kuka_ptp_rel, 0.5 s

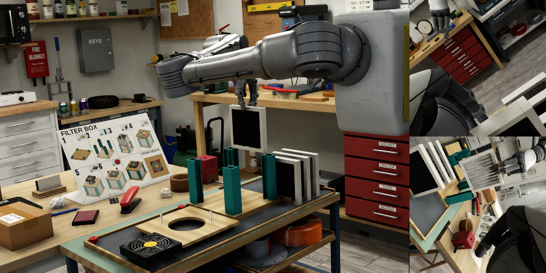R joints 19 68 6 94 104 -77 -87, 624 -522 342, 57 1 -82, 5 100 5, 25, tips 14 22 134, 16 80 135, 7 47 80, -11 43 71. L joints 76 30 -60 97 89 -64 -12, 613 -101 335, 0 0 -100, -1 100 0, 14, tips 16 -34 134, 26 -64 136, 7 -65 135, -11 -46 60. Torso joints 801. Base. Camera -586 1201 617, 72 -66 -21, -69 -73 -7

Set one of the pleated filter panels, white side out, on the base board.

R: GRIP(25.1)
L: PTP_REL {A1 -1.23, A2 -0.47, A3 -0.72, A4 -0.32, A5 -1.15, A6 0.85, A7 -0.53}
L: GRIP(0.5)
